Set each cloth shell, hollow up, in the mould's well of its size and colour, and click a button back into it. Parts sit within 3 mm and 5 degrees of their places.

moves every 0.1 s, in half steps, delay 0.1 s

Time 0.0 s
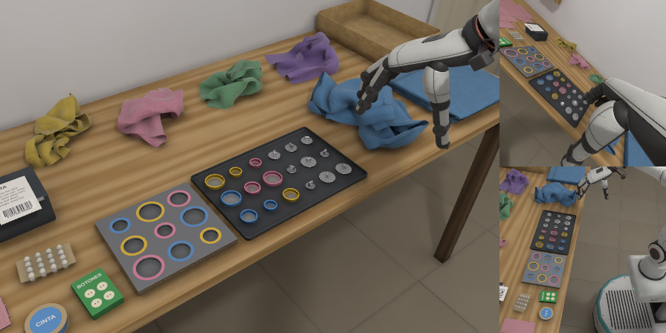C540 R569626434501600500425500566136t521485675i530648677m506649678r482650673l460647646e578554315

hold
Ri499500500m500498500
Ri497500500m500473498r500485502l500497502
Ri494500500m501437479r501441491l502469509
Ri493500499m502425446r502417458l509424494
Rm503448440r503433425l510416454
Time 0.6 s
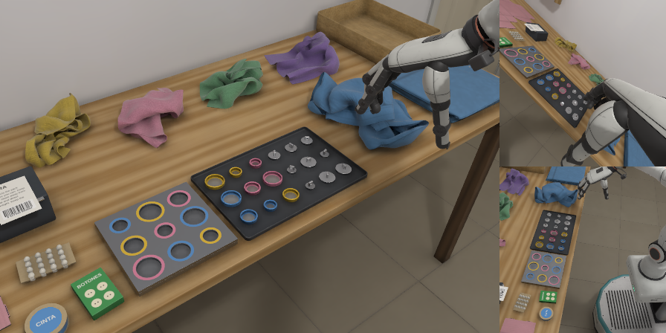C540 R569626434501600500425501566116t521484675i525648677m506597664r483604669l462623654e578554315

Rm502480460r502472437l506450436
Rr501496469l501488453
Rm500499492r501500493l500502480
Ri500501500m500500494r500500497l501501494
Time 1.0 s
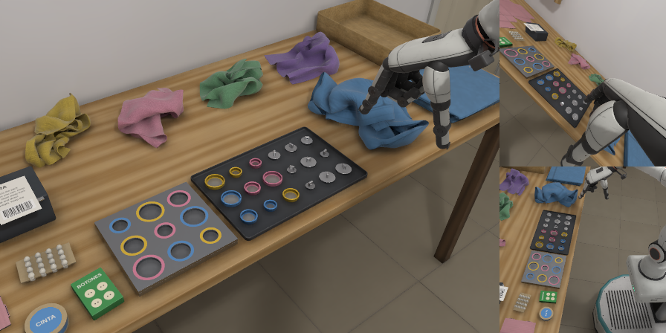C540 R569626434501600500425500566097t521484675i522643678m509562611r485557596l469554590e578554315

R490502497500498500500t500506501i500496500l501501496
R476506497500496500500t500511501i500490500m500500498
R452514495500492500500t500514501i500488500
R430524491500490500500t500513500i500489500
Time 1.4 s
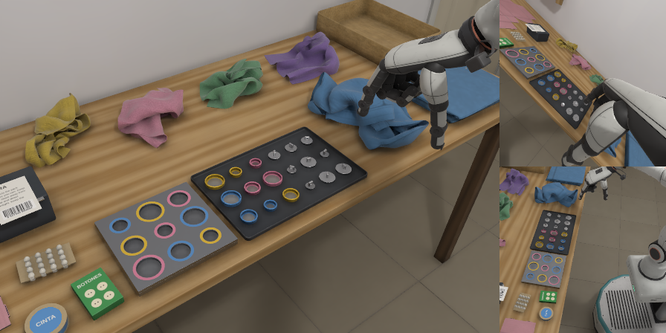C540 R566627434501600500424501565083t522493676i522635678m509562606r486557594l470556585e578554315

R413530488500488500500t500512500i500488500
R406530489501488502500t500512500i500489500
R407532490501488502500t500512500i500489500
R409534489501488502500t500511500i500488494
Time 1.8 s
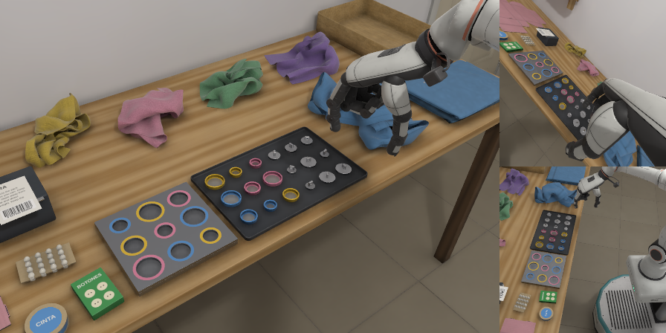C540 R547634432501600500418501558060t522510677i522620678m509562605r486557594l470556585e577554315

R410534488501488502500t500509498i500488488
R410536488501488502500t500509492i501489480
R411540490500488503500t500510484i501491485
R410542491501488504500t500506488i501497492
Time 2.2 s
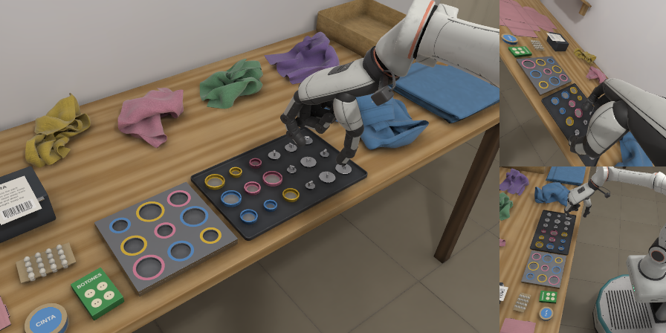C540 R527642429502600500413502550037t522524671i523602660m509562605r486557594l470556585e575554319

R413542491502488503500t500504491i500498498
R416544489502488503500t501506492i500499500
R427542491500488503500t501505494
R441536493500488503500
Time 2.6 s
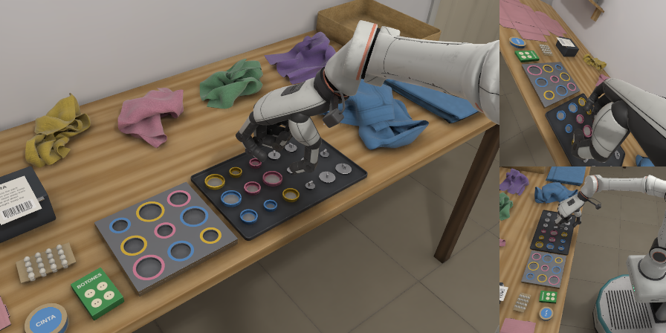C540 R509651427501600500409501542027t523532657i523599656m509562605r486557594l470556585e572555326

R458526496502490503500t500499502i500498499
R473516497502494503500t500503501i501494498m500500496r500501497l500500497
R486508498t500499501i500499500m500501500r500501500l501500500
R496502498501498502500t500503498i500498500m500500499r500500499l501500499
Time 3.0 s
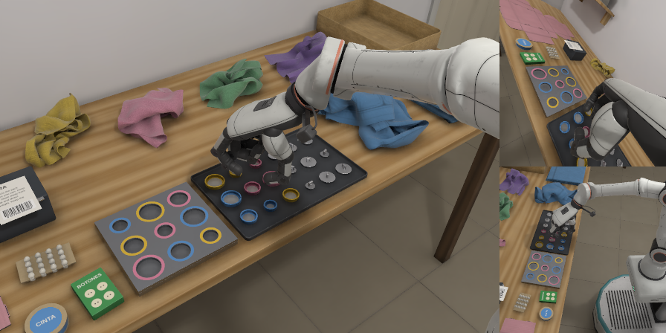C540 R500657427501600500407501536023t523534657i524595655m509562603r486557592l469556583e569556330

R502498499t501500498i500504501m500500502r500500502l500500502
Ri500503500l500500501
hold
Rm500500501
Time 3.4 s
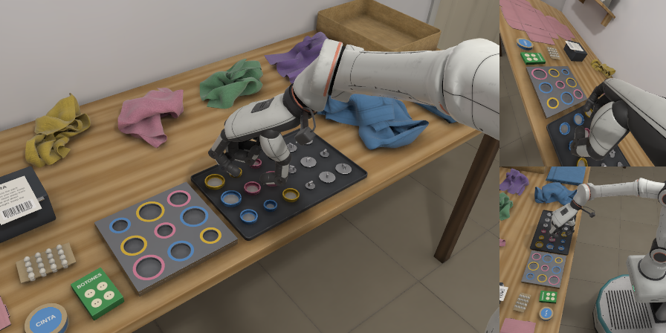C540 R500657427500600500406500535024t524534655i524599656m509562605r486557594l469556585e569556330

hold
R502498499
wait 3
R500508497e500510500
R500526497e500528500
R502542499e500542500
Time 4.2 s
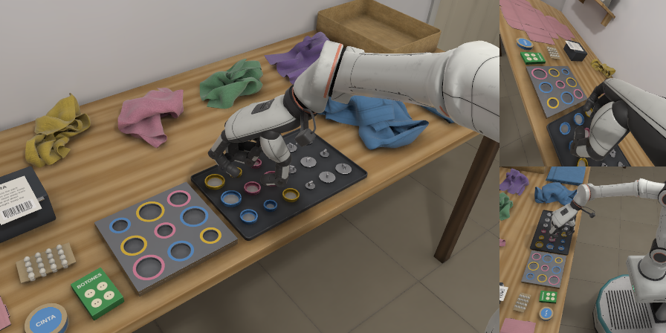C540 R500660426500600500406500535025t524534655i524599656m509562606r486557594l470556585e569559330

R502550499e500544503
R502548499e500542503
R502546499e500542503
R500540500e500542500
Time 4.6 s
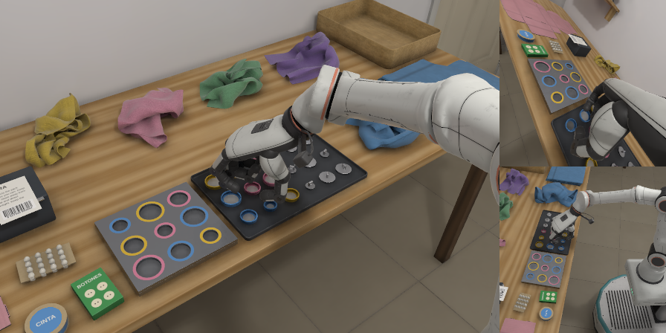C540 R500670426500600500406500535025t524534655i524599656m509562606r486557594l470556585e569568330

R500536500e500542500
R502526499e502540496
R502510499e502524496
hold
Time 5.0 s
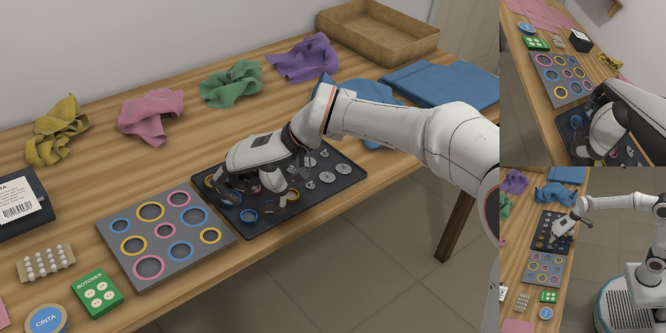C540 R500676426500600500406500535025t524534655i524599656m509562606r486557594l470556585e569576329

hold
hold
hold
R499514498
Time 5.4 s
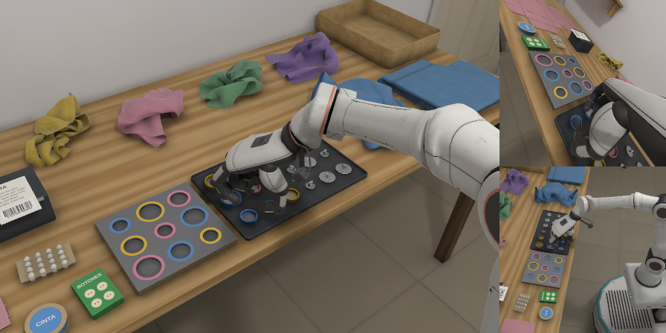C540 R500676426500600500406500535025t524534655i524599656m509562606r486557594l470556585e569576330

R499528498498500501500
R499536498
R500534500
R499528498
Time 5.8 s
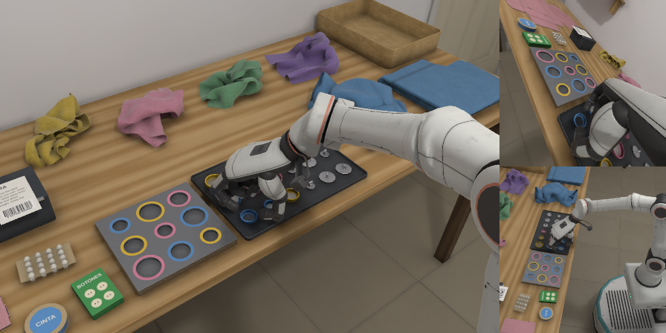C540 R500683426500600499406500535025t524534655i524599656m509562606r486557594l470556585e568577332

R499518498
R502508499
hold
R502504499i499500501
hold
Rt501504500i500498501
Rt501506500i501496501
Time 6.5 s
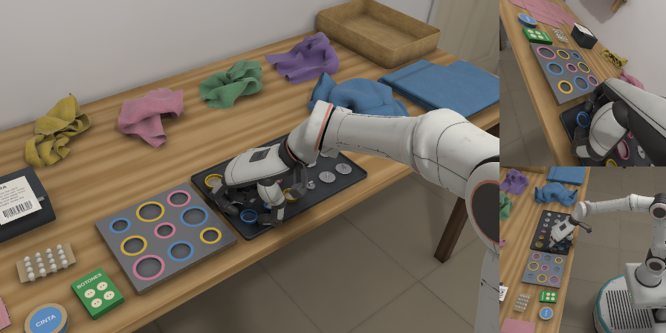C540 R499685426500600500406500535024t524534654i524598656m509562606r486557594l470556585e568577333

hold
Ri500496501
Ri500496501
Rt499498500i499500500
Rt500500499i500498499m500500498r500500498l501500499
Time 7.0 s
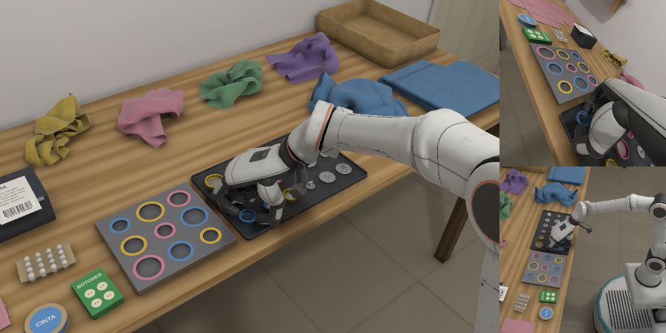C540 R499685426500600500406500535018t524538655i524594656m509562606r486557594l470556585e568577333

Rt500503499i500497499m500499495r500500496l501500496
R502502499t500503499r500500496
R502494499t500504499i500496500m500500495r500500496l501501496
R502482499m500500495r500500496l501501496
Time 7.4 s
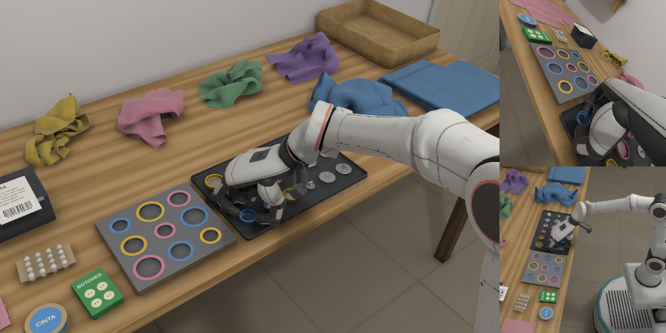C540 R499685426500600500406500535017t524539654i524593656m509561600r486557589l470556580e568577333

R502462499t501505499m500500496r500501496
R497446495i501496499m500500496r500501496l500501497
R475448479m500500496r500501496l500501497
R449458460m500500496r500501496l500501497
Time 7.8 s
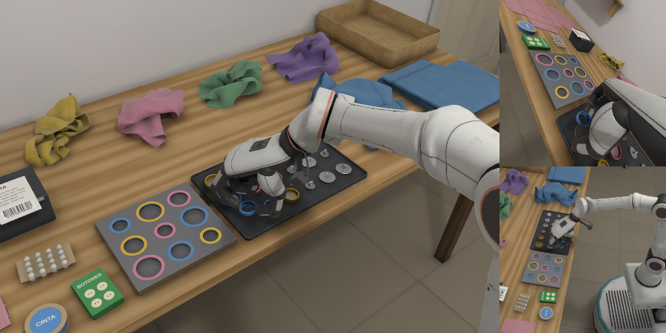C540 R497676425500600500406500535016t524540654i525593657m509561594r486558584l470558576e569576329

R429476445m500501496r500501497l500501497
R417488436r499501497
R415498433i500495498m500502498r499502498l500501498
R416500434
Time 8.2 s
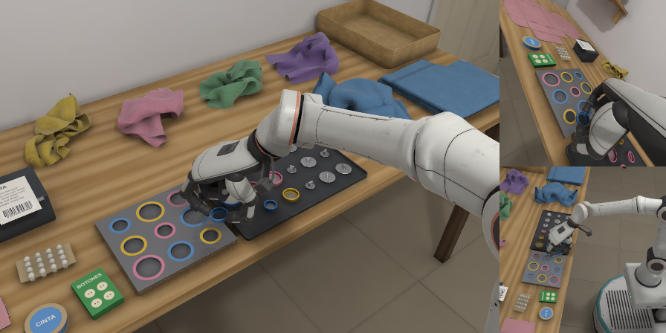C540 R480672412500600500406500535017t524540654i524593656m509563590r486559580l469559573e568575324

R433506447
R447510457
R466512473
R481510484
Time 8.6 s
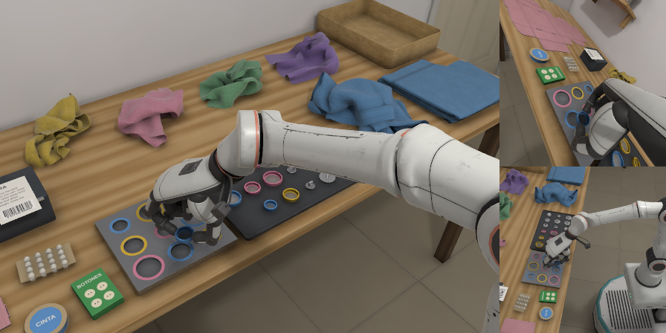C540 R468674402500600500406500535017t524540654i524593656m509564589r486560580l469559572e566575323

R494506492
hold
hold
R501498502
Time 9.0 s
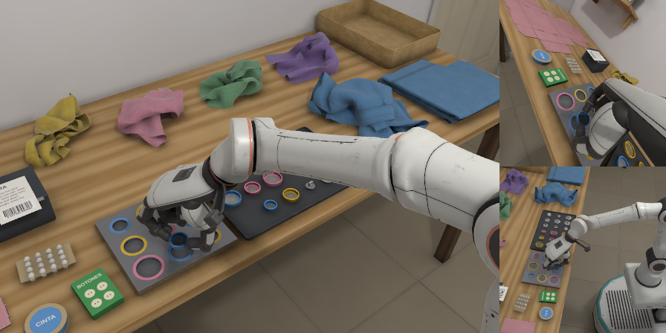C540 R467675401500600500406500535017t524540654i524593656m509564589r486560580l469559572e566575323

R501500502
R501508502
R501516502
R501522502
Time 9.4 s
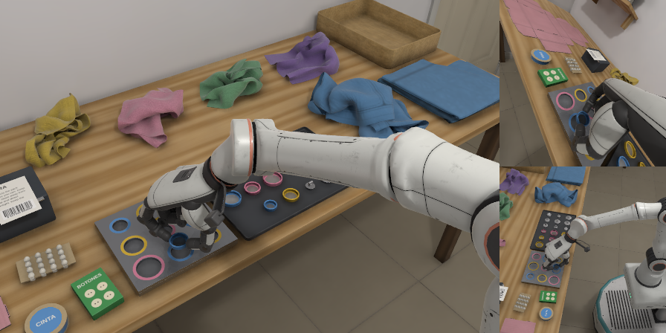C540 R466677402500600500406500535017t524540654i524593656m509564589r486560580l469559572e565575324

R501520502
R503516500
R502510499
R502504499
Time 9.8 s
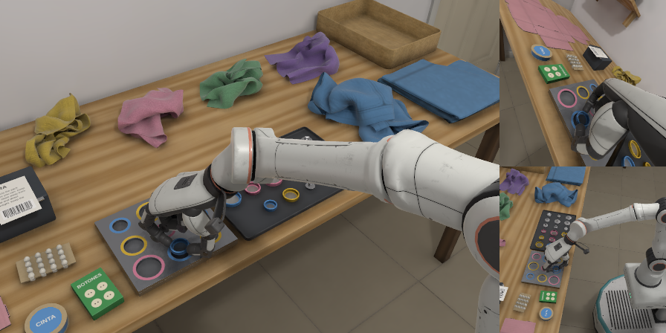C540 R467681402500600500406500535017t524540654i524593656m509564589r486560580l469559572e564576325

hold
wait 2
Rt500502499i501498499
R502500499t501500500i500499500
R502498499t500499500i500501500
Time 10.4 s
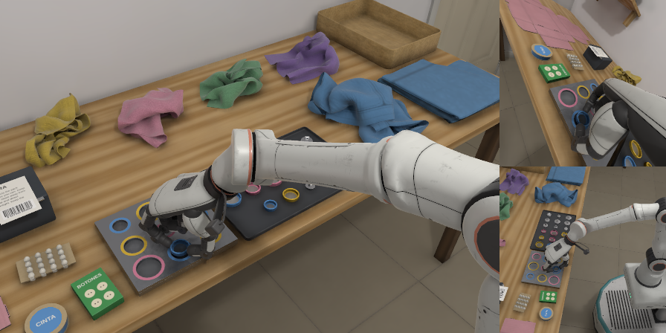C540 R467681402500600500406500535018t524539654i525593656m509564589r486560580l469559572e564576325

R502494499t500498500i500502500
R500488500t499498500i499503500
R501480502t499497500i499503500
R507468507t499494501i499507501m500499506r500500504l501498504
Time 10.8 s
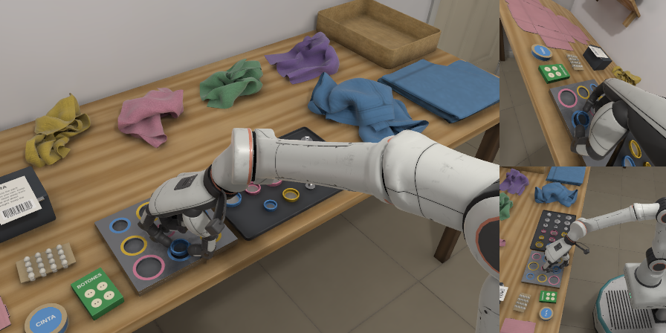C540 R466680402500600500406500535021t524537654i524596657m509564589r486560580l469559572e564575325

R519462516t499495501m500498510r500498505l500498504
R533466536500502500500m500498510r501496506l501497508
R546476553m500500508r500498507l500499505
R557486565m500501506r500500506l501500504
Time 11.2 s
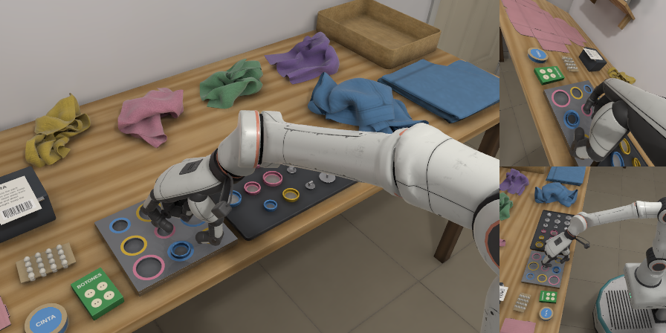C540 R471673408499600500407499536029t523531655i523602657m509561600r486557586l469556579e566575325

R561490572r500501505l501500502
R565494574500502500500m500500502r500500503l501500502
R565498574r500500503l500500502
R564498575l500500502
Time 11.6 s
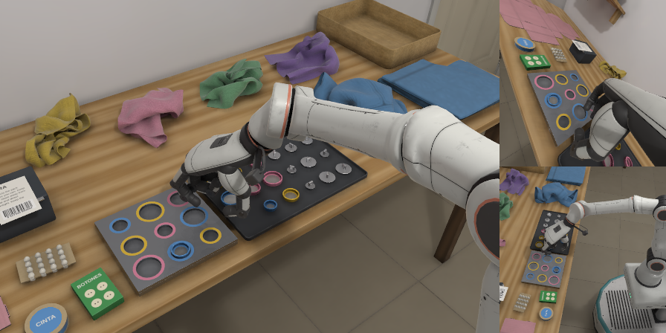C540 R485671423499600500407499536029t523531655i523602657m509562605r486557592l470556582e566576331

R562500573
R564500572502502499500l501499501
R565502574
R562504573502502499500
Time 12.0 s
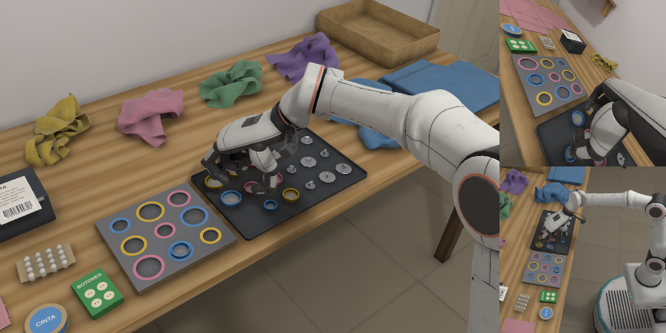C540 R498672440499600500407499537029t523531655i523602657m509562605r486557594l470556584e567579341

R559508569
R552512559
R540516545500502500500
R525514529
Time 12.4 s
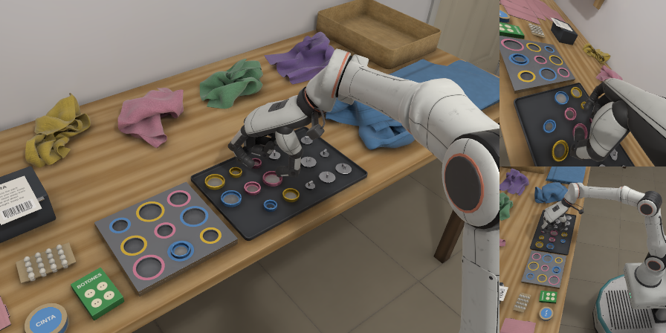C540 R510674454499600499407500538029t523531655i523602657m509562605r486557594l470555584e568583350

R515512514502502499500
hold
hold
hold
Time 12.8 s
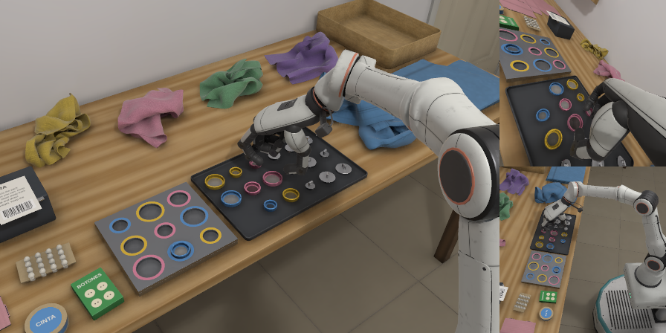C540 R513676457500600499408500539029t523531655i523602657m509562605r486557594l470555584e568584352

hold
R500512497
R499526496
R499534496
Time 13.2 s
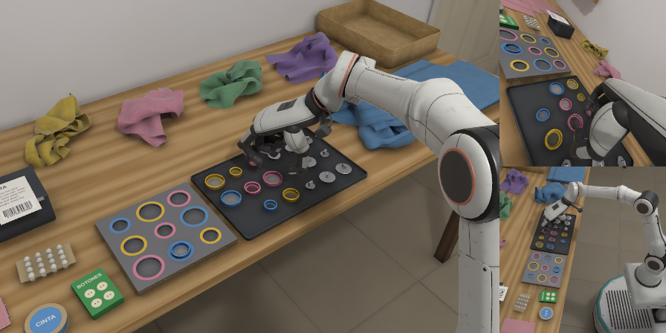C540 R513678457500600500408500539029t523531655i523602657m509562605r486557594l470555584e568584352

R499532498
R500526497
R500518497
hold
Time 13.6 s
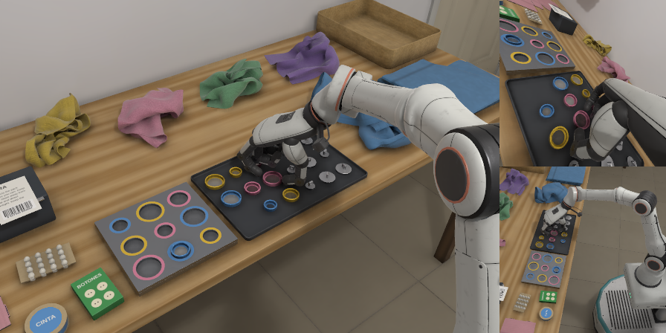C540 R513685457500600500408500539029t523531655i523602657m509562605r486557594l470555584e567585354

R502504499
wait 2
Rt500505499i500495500
hold
Ri501495500
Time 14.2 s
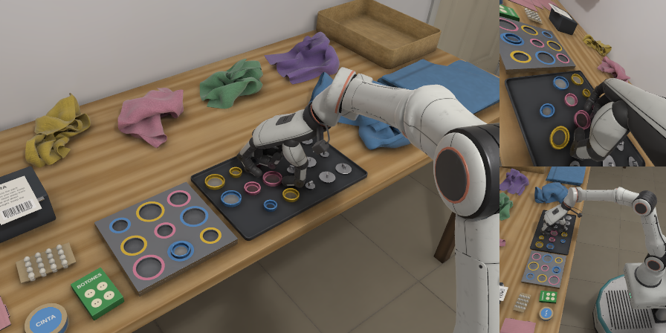C540 R512685457499600500408499539025t523534655i523599656m509562605r486557594l470555584e567585354

Rt500501500i500499500
Rt501503499i501498499m500500498r500500498l500500499
Rt501505499i501496499m500499495r500500496l501500496
R502496496r500500496
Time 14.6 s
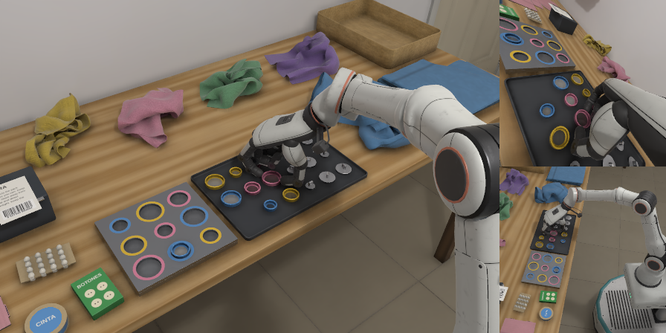C540 R512685457499600500408500539023t524535655i524598656m509562604r486557593l470555584e567585354

R500486497m500500495r500500496l501501496
R500470497i500496499m500500495r500500496l501501496
R500452497t500505499i500495499m500500496r500500496
R488446484m500500496r500501496l500501497
